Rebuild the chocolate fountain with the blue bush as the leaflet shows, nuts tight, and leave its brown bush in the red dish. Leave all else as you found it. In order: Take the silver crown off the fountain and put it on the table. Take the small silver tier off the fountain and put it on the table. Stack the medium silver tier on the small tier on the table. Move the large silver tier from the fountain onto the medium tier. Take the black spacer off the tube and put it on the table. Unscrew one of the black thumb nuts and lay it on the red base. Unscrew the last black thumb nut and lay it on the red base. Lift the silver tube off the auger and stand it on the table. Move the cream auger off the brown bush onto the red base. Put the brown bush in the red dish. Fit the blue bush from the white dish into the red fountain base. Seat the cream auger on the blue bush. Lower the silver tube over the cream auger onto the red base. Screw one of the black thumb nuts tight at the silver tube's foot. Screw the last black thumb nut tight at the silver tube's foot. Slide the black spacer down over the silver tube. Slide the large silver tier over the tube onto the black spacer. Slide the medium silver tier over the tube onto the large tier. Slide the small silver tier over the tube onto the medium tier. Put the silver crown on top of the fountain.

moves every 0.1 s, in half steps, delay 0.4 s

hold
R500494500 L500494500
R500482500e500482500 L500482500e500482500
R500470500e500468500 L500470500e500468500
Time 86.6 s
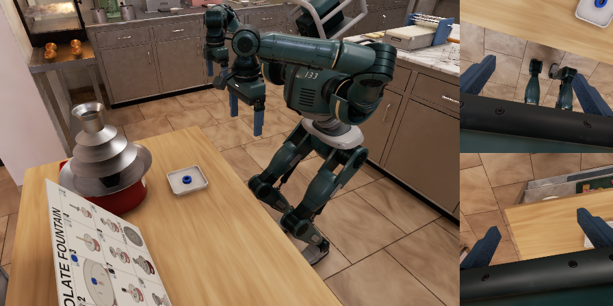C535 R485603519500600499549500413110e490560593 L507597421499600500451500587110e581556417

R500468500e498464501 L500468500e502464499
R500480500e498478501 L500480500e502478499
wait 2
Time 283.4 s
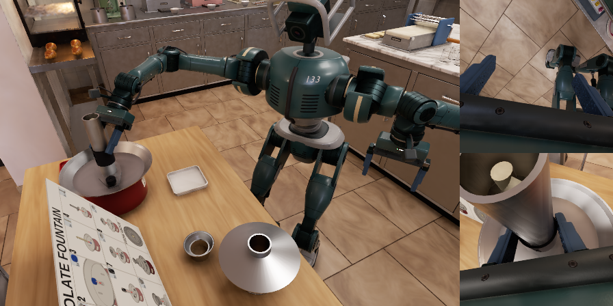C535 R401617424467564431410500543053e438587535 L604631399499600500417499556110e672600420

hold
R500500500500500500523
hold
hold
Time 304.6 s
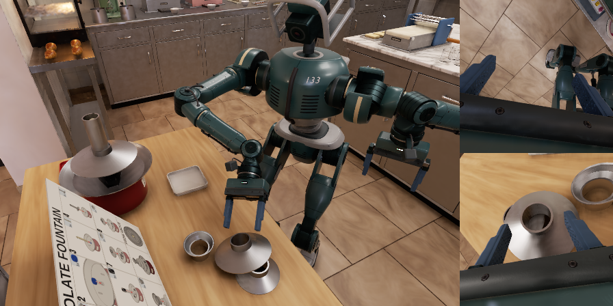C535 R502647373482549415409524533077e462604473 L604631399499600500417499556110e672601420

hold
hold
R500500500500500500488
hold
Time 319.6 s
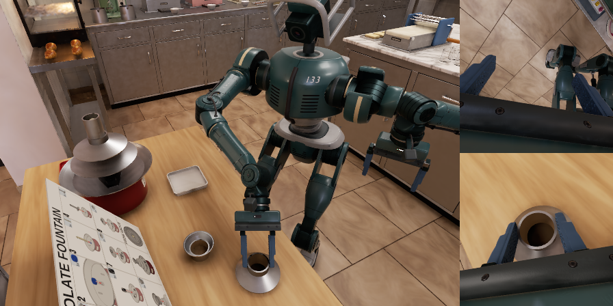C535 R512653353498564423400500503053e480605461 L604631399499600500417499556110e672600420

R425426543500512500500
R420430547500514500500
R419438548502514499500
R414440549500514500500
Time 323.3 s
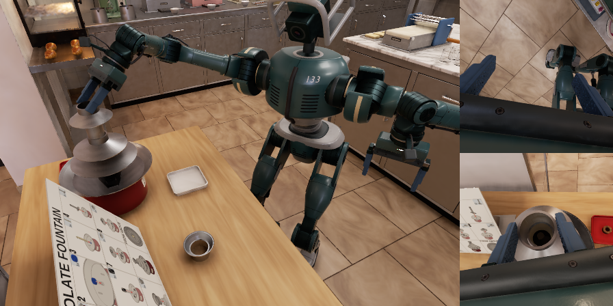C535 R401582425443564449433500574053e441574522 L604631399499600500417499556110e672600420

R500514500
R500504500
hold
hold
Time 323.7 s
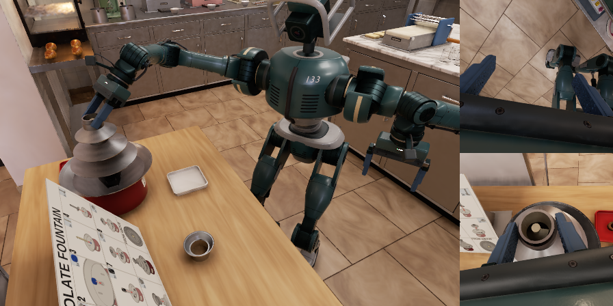C535 R401594425443564449433500574053e440579524 L603631399499600500417499556110e672600420

R500500500500500500523
hold
hold
hold
hold
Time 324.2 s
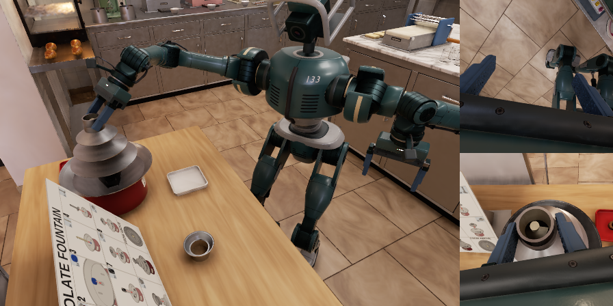C535 R401595425443564449433500574053e439580525 L604631399499600500417499556110e672600420

hold
hold
hold
R509490509
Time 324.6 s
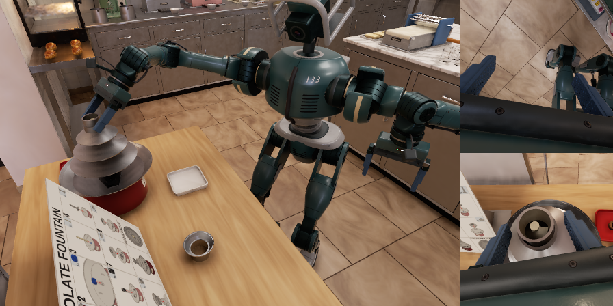C535 R401595425443564449433500574076e439580525 L604631399499600500417499556110e672600420

R520478518
R533476518
R545484512
R566498503
R587512495500498500503e503490498
R599526484e504490485
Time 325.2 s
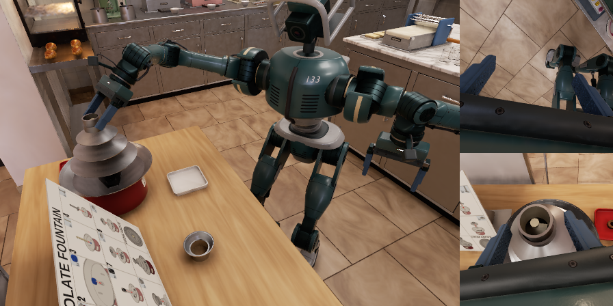C535 R403593426443564449433500574076e439579526 L604631399499600500417499556110e672600420

R598536472e504494468
R593546461500498500500e505496452
R587554453500498500507e508496443
R573560444502498499500
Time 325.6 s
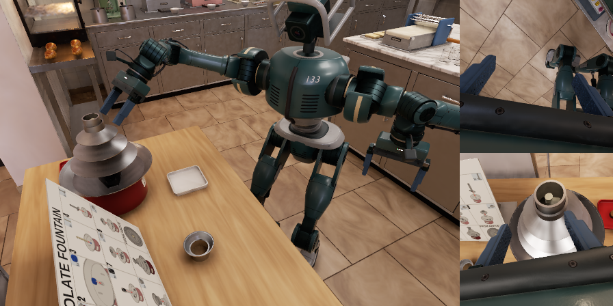C535 R416592427443564448433500574079e440577528 L604631399499600500417499556110e672600420

R561564434500498497505
R555570429499496498500
R552570429500496500505
R553570430
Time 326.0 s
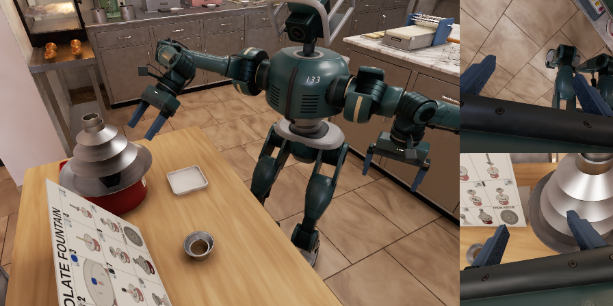C535 R436601420443564448432500573086e441576518 L604631399499600500417499556110e672600420

R556570433500498500503e534522420
R560570436e537524425
R562566439e541528427
R565566439
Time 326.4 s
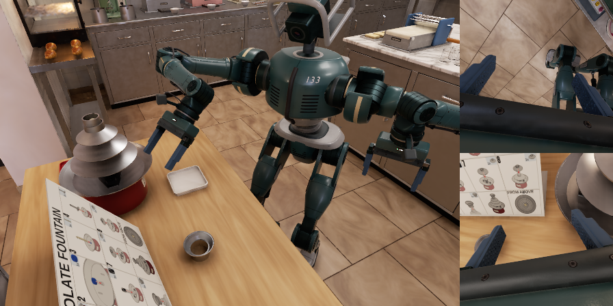C535 R448616405445564447430500572096e445580502 L604631399499600500417500556110e672601420

R568566440500498500500
R570564443
R568558447498498501503
R557546460
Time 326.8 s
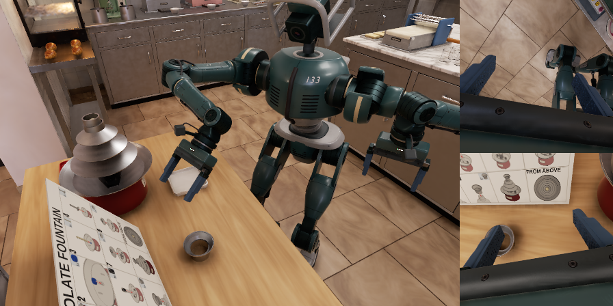C535 R460630391445564447430500571099e453585485 L604631399499600500417500556110e672600420

R541530471499498498500
R521514485
R507504495
hold
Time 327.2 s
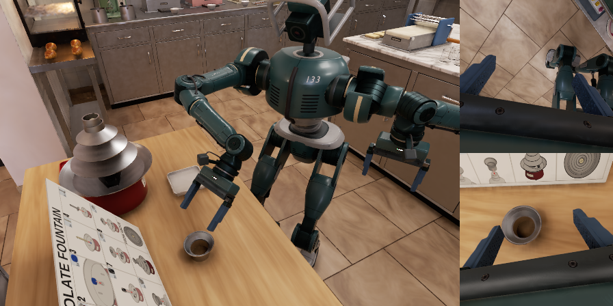C535 R475644379445564446430500571102e465594470 L604631399499600500417499556110e672600420

hold
hold
hold
R498500501
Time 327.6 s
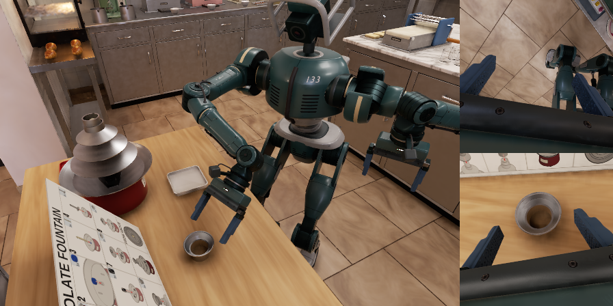C535 R480648375446564446429500570102e470597467 L604631399499600500417499556110e672600420

hold
hold
hold
R490512490
R481524479
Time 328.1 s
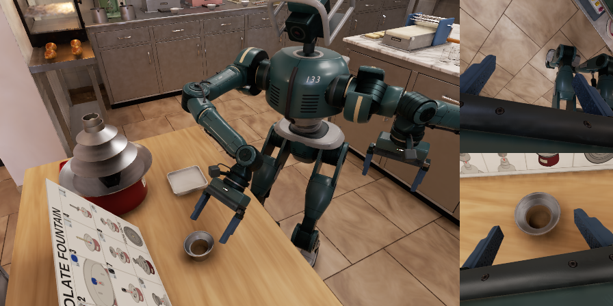C535 R480648375446564445429500570102e469597467 L604631399499600500417499556110e672600420

R473532472
R473532472
R477530477
R483522483
R490512490
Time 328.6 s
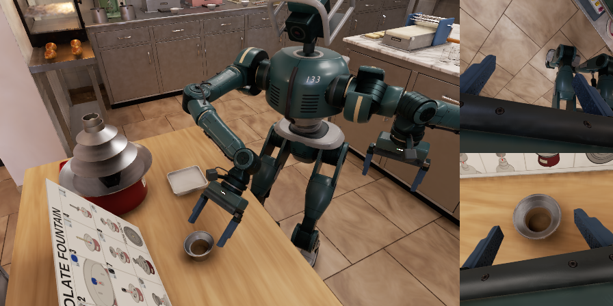C535 R478650373446565446429500570102e470599466 L604631399499600500417499556110e672600420

hold
hold
R500498500500500500488
hold
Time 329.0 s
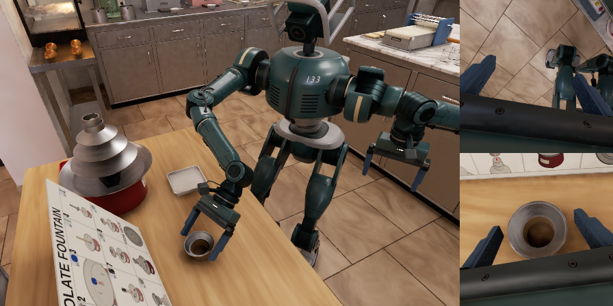C535 R473656368446565446429500570102e473603465 L604631399499600500417499556110e672600420

hold
R500500500
R500500500500500500486
hold
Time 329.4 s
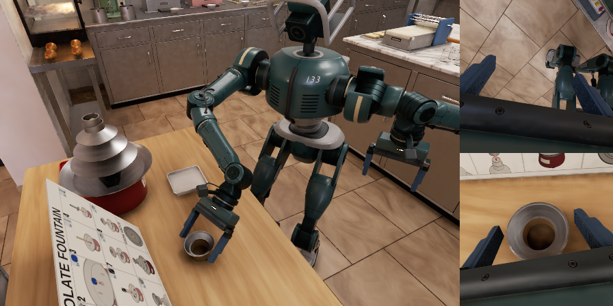C535 R472657368446565446429500570098e473603465 L604631399499600500417499556110e672600420

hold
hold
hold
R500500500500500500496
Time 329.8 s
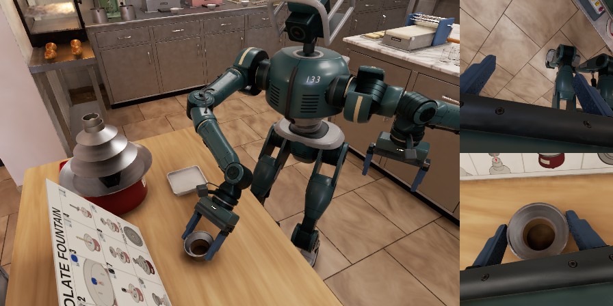C535 R472657368446565446429500570080e473603465 L604631399499600500417499556110e672600420

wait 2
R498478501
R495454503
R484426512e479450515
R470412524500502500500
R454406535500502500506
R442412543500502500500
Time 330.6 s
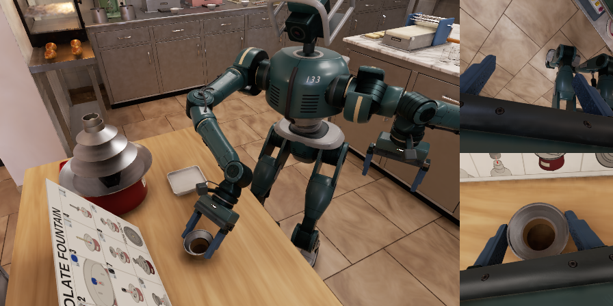C535 R472654368446564445429500570079e473603465 L604631399499600500417499556110e672600420

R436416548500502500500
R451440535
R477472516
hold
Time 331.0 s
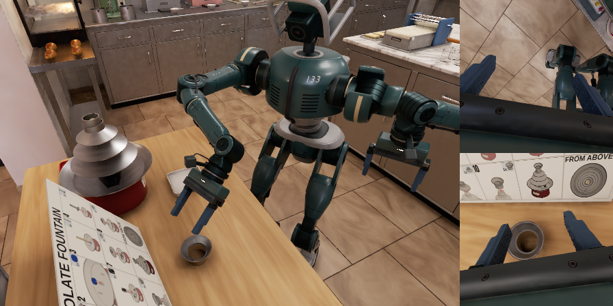C535 R465635374446564446429500571076e466592470 L604631399499600500417499556110e672600420

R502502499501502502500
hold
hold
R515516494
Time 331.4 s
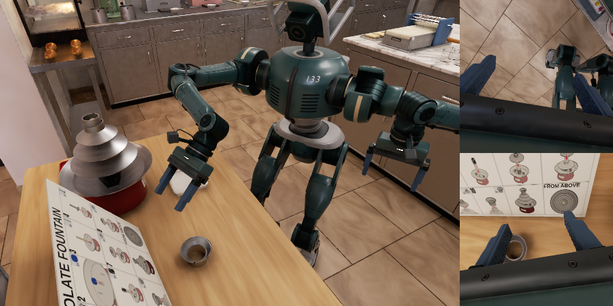C535 R457625380446564446430501571076e458585478 L604631399499600500417499556110e672600420

R532532487500498500514
R549552480
R559564476500498500526
R568572474
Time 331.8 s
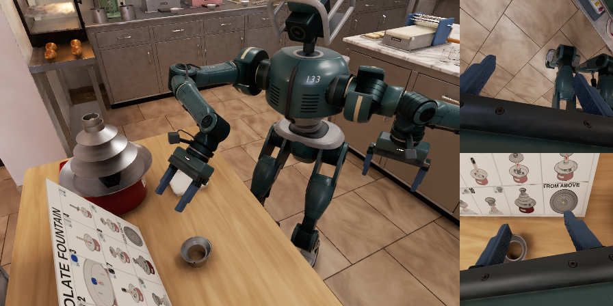C535 R457626380445564447431500572076e458585478 L604631399499600500417499556110e672600420

R566568475500498500500
R555554481
R538538488
R520520493
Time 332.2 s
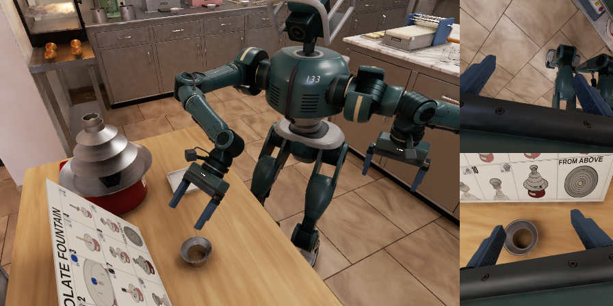C535 R468637375446564446429500571098e463590472 L604631399499600500417499556110e672600420

hold
hold
hold
R490510490
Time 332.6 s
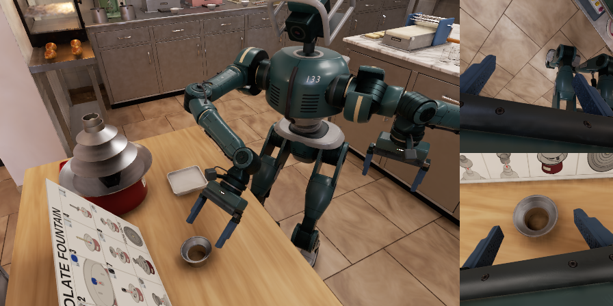C535 R478648371446564446429500570102e471597465 L604631399499600500417499556110e672600420

R479522478
R473532472
R473534472
R475528476
R483522483
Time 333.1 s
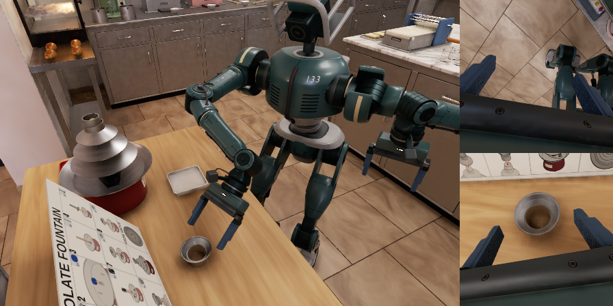C535 R478649371446564446429500571102e472598465 L604631399499600500417499556110e672600420

R490512490
hold
R500500500
R501500502500498500488
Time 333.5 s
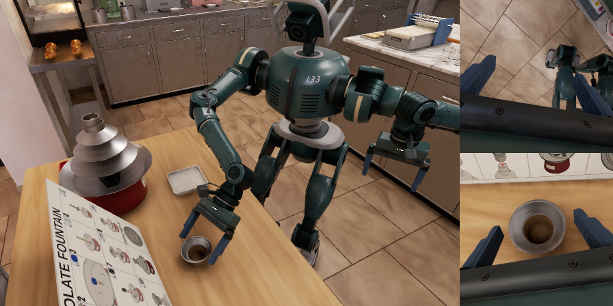C535 R473655365446564446429500571102e476603463 L604631399499600500417499556110e672600420

hold
hold
hold
R499500498500500500486
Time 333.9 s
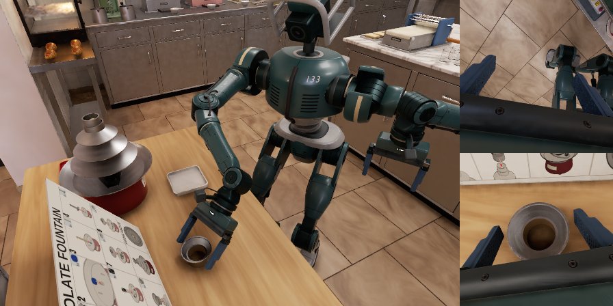C535 R471657364446564446429500570102e477604462 L604631399499600500417499556110e672600420

hold
R500500500
hold
hold
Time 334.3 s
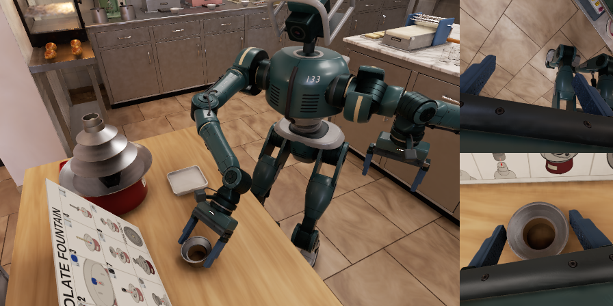C535 R471657364446564445428500570090e476604463 L604631399499600500417499556110e672600420

hold
R498480501
R495458503499502498500
R486434512
R475420520500502500500
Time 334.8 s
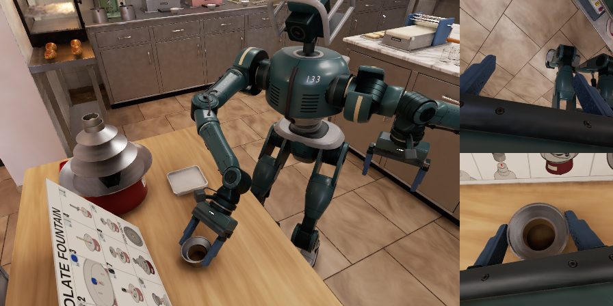C535 R471657364446564445428500570079e476604462 L604631399499600500417499556110e672600420

R460414533e454444532
R448416541500502500500e448444541
R440420547
R439426548500502500500
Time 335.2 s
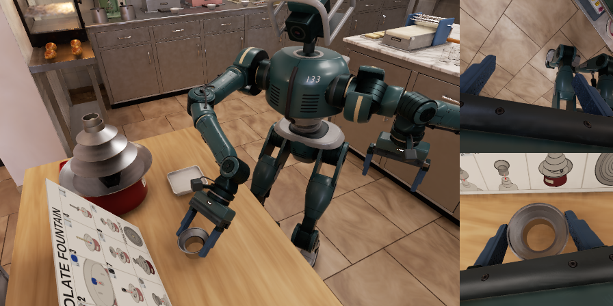C535 R469647365446564445429500570079e474600464 L604631399499600500417499556110e672600420

R437430550
R435428551500502500500
R434428552
R434430549500502500500
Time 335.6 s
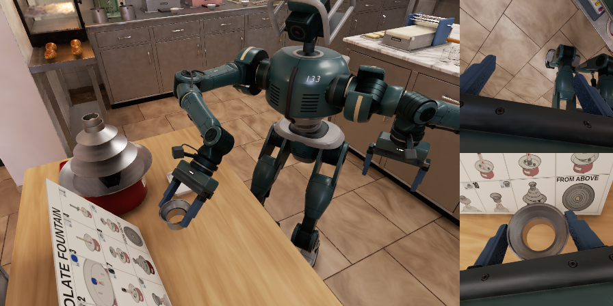C535 R458629374445564446430500571079e463589472 L604631399499600500417499556110e672600420

R434428549501504502500
R436428548
R435424546
R436424545e486470546
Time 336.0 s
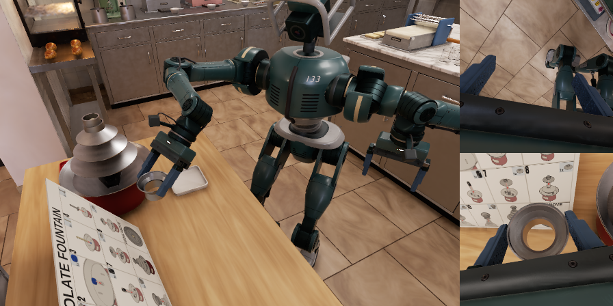C535 R447616384445564446430500572079e454582485 L604631399499600500417499556110e672600420

R438424544500502500500
R438424544
R436426548500502500500
R433432555
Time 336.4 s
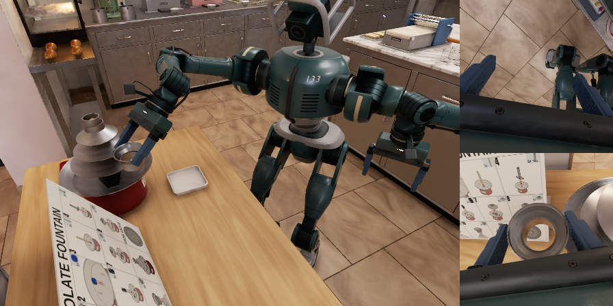C535 R431599395444564448432500573078e448577496 L604631399499600500417499556110e672600420

R432450563500502500500
R429468570
R434488569
R440500564
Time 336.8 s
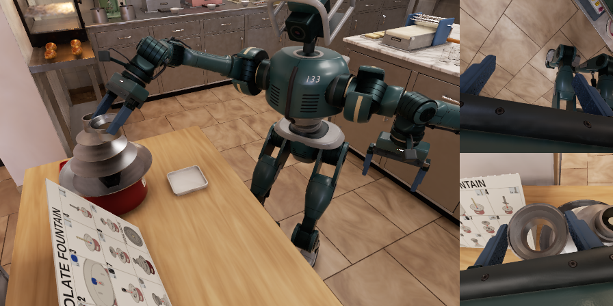C535 R418583405443564448432500574078e446572504 L604631399499600500417499556110e672600420

R461510545
R481514521500502500500
R495510506
hold
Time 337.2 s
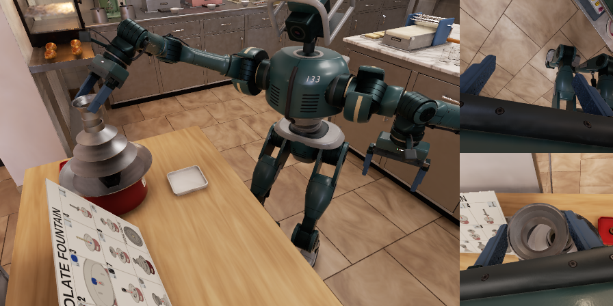C535 R403577420443564448433500574078e443572515 L604631399499600500417499556110e672600420

hold
hold
R500506497
R500512497
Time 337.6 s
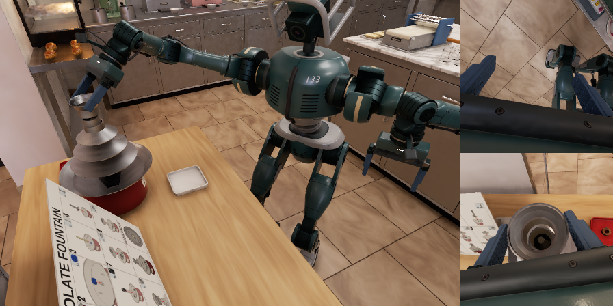C535 R400579424443564449433500574078e441574520 L604631399499600500417499556110e672600420

R500516500
R500516500
R500516500
R500516500
R500516500
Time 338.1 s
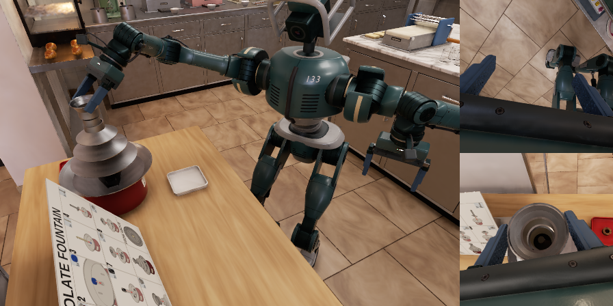C535 R400581424443564449433500575078e441575520 L604631399499600500417499556110e672600420

R500516500
hold
hold
hold
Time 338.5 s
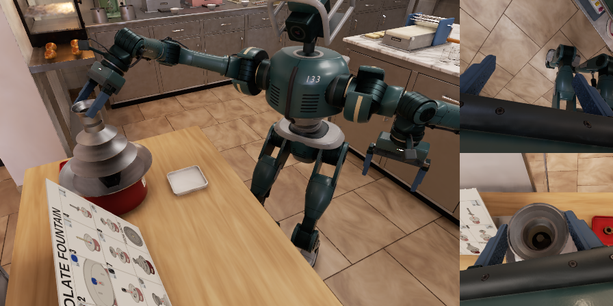C535 R400584424443564449433500575078e440576521 L604631399499600500417499556110e672600420

R500500500500500500524
hold
hold
hold
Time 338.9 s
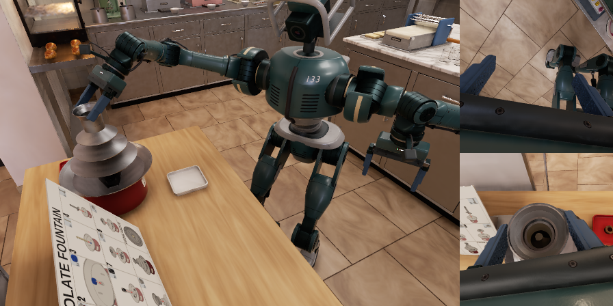C535 R400586424443564449433500575078e440577522 L604631399499600500417499556110e672600420

hold
hold
hold
hold
